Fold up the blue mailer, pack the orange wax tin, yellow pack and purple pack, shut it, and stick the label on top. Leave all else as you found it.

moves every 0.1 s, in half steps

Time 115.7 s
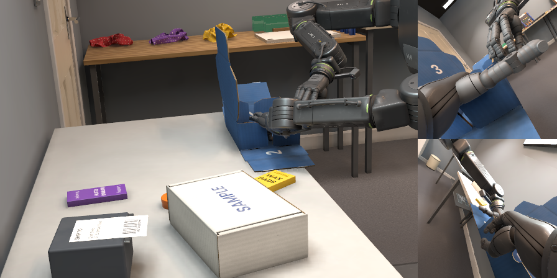C518 R556611625481594471450465421033t514526603i517569607m503575605r490579602l478584588e566560729 L531621614500588548523547415038t602499526i518448605m503449606r485378582l468396571e598583540

L498518502500502508500m497500501
Rl498494503 L496522502497500514500m499499500
Rl498494503 L494524502497500514500m502498499
Rl498493503 Lm504499499
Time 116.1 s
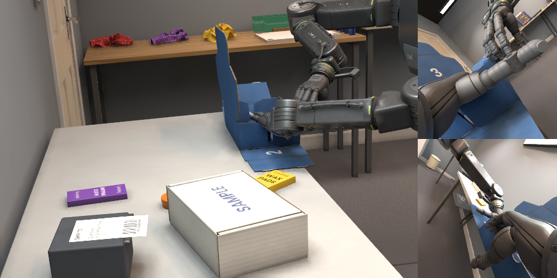C518 R556611625481594471450465421066t512500605i518578605m503578605r490579602l477584588e566560729 L530622614493588548518548414039t602499526i518448605m502447605r485378582l468396571e599584540

R504504502l497493503
R514500503 Lm504502500
R519488517l498493503 Li500500501m502503501
R514468541l499492503 Lm500505501
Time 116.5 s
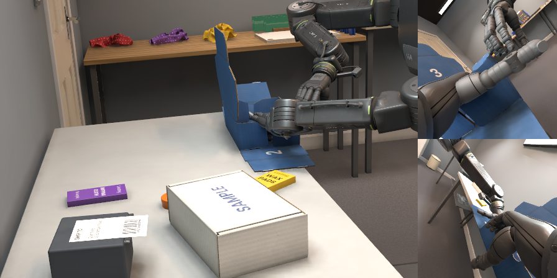C518 R558610626481594471450465421066t512500605i518579605m503578605r490579602l475578590e566560729 L529622614492588547518548414040t602499526i518448605m506446605r485378582l468396571e599584540

R503448566l499493502e537446568 Lm497506501
R494434584l502500500 Lm497508501
R492440578l502504499 Lm497508501
R493462552 Lm498508500
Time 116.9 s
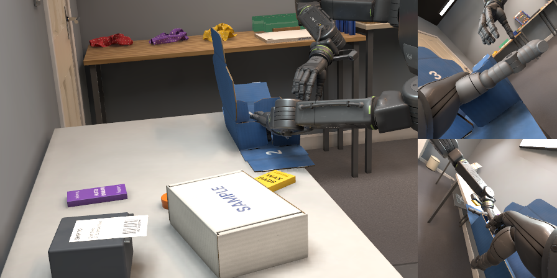C518 R557600638481594471450465421066t512500605i518579605m503578605r490579602l476578591e573551742 L530621614492587548517549414038t602499526i518448606m503449606r485378582l468396571e599584540

Rl501503499 Lm498507499
R496496506 Lm499505498
Lm501503497
Lm503502497
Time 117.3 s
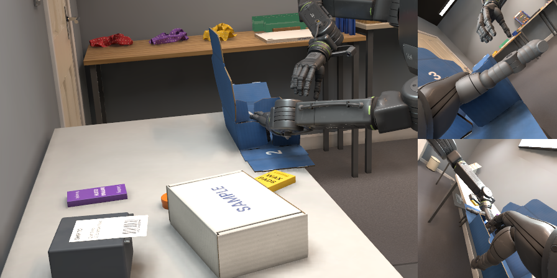C518 R557599640482594471449466421066t512500605i518579605m503578605r490579602l477580590e576549745 L530622614492587548517548414039t602499526i518448606m502448605r485378582l468396571e599584540

Lm503501497
Lm503502498
R502502496t501497500i500503500m500503500r500503500l500502499 Li500500499m503501500
R511522473498500502500t501492499i500506500m500509500r500508500l499507497 Li500501498m501499502
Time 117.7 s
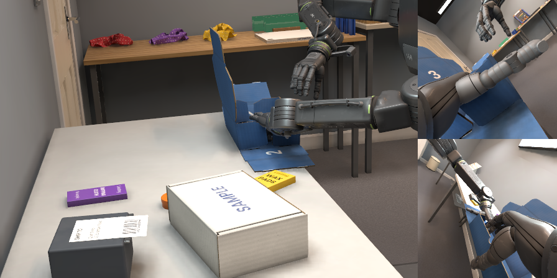C518 R557599640482594471449466421069t512498605i518580606m503580605r490580602l477580590e575549745 L529622614492588547518547414038t602499526i518447606m505450603r485378582l468396571e599584540

R523546443494500506500t500490499i500510499m500511500r500511500l500507497 Lm499497503
R530562423490500505500 Li500501499m497498503
R526564421490502505500t500496499l500504498e458588426 Li500500501m496498503
R511556442e471562438 Lm496499503
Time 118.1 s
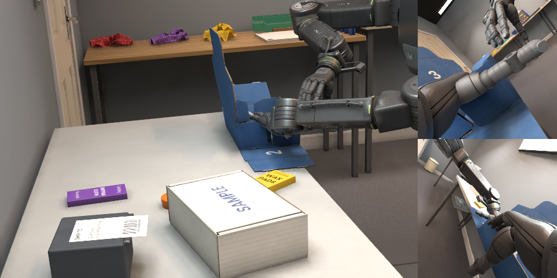C518 R560607630479592468450461422081t512490603i518589604m503589606r490590602l477587586e569560735 L530622614492588547518547414039t602499526i518448604m503448604r485378582l468396571e599584540

R494542464e484540459
R481524483502500500500e491512480 Lm499501503
R476508493504500496500e493488488 Lm501501503
R474498497508500494500e491470489 Lm503501502
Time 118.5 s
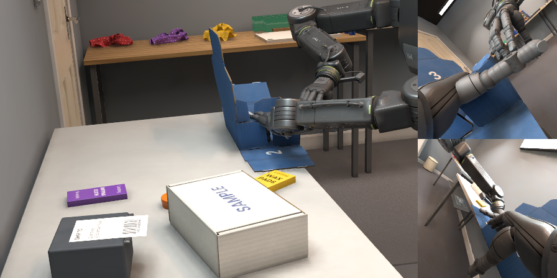C518 R558613625479592468450462422081t513489603i518589604m503590605r490590602l477588586e567564730 L530621614492588548517548414039t602499526i518448605m502448606r485378582l468396571e599584540

R474492499508500494500 Lm504500502
Lm504500501
R488496499504500498500 Lm504500500
Rl498501499 Lm502501499
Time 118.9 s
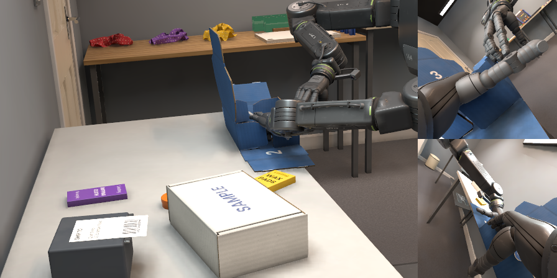C518 R556612625481594471449465421081t513489603i518589604m503590605r490590602l478587586e565560729 L529622613491587548518549414039t602499526i518448605m505447606r485378582l468396571e600584540

Rl497502499 Lm499502498
Lm497504498
Rl497502499 Lm497505498
Rr499502499 Li500499500m497506499
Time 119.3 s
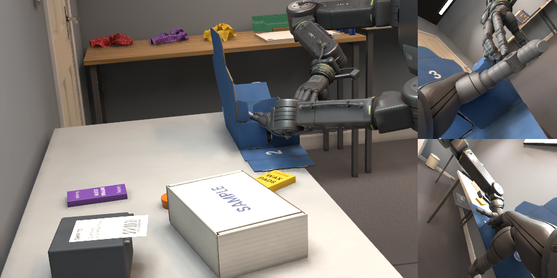C518 R556612625481594471449466421081t513489603i518589604m503590605r490589603l476589585e565559728 L530622614492588547518548414039t602499526i518448605m504447604r485378582l468396571e599584540

Lm497506500
Rt500510501i500495501m500495500r499496499l500496502 L502516502502500494500m498507501e496500506
Ri500490501m500489500r499491500l501492504 L500514502503498488500m500506501
Rt500509501i500494501r499495500l501492504 L500510502503498482500m503506501
